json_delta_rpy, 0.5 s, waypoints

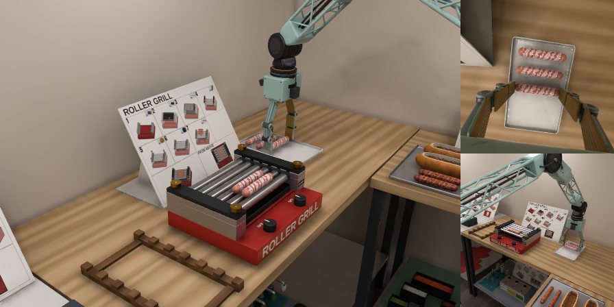R 957 -288 38, 0 0 -100, -5 -100 0, 123. Base. Camera 195 1043 688, 54 -73 -42, -80 -60 1

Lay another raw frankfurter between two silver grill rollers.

{"arm": {"position": {"x": -2.5, "y": 8.3, "z": 100.9}, "grip": 0.68}, "base": {"forward": -0.1, "left": 0.0, "turn_left": 0.0}}
